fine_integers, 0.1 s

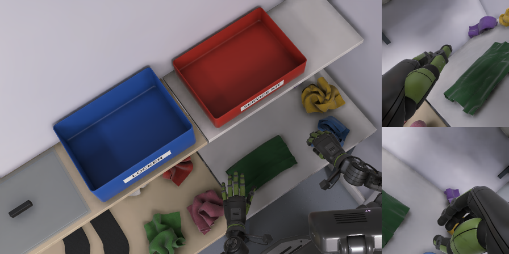R 378 -244 114, 43 -1 -90, 90 -1 43, 14, tips 15 32 125, 21 61 125, 4 62 125, -12 62 122, -28 64 109. L 375 68 71, 38 -33 -86, -75 44 -50, 28, tips 63 -99 76, 26 -138 103, 4 -146 109, -17 -136 107, -41 -113 95. Base. Camera -11 321 1932, 36 -13 -92, -55 -83 -10
37775,-24404,11414,19886,19599,4357,1431,1512,3239,12470,2075,6148,12493,401,6193,12518,-1248,6192,12170,-2767,6427,10935,37512,6767,7131,-13967,25056,-7315,2779,6344,-9930,7612,2613,-13821,10270,433,-14598,10946,-1690,-13600,10677,-4092,-11258,9483,0,0,0

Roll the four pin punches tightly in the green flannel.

37765,-24412,11414,19886,19600,4358,1436,1503,3173,12477,2049,6205,12475,403,6187,12521,-1246,6172,12173,-2759,6433,10933,37515,6775,7127,-13969,25055,-7312,2548,6144,-9930,7612,2313,-13121,10970,432,-14497,10946,-1690,-14100,10177,-4092,-11858,8883,-18,-2,0
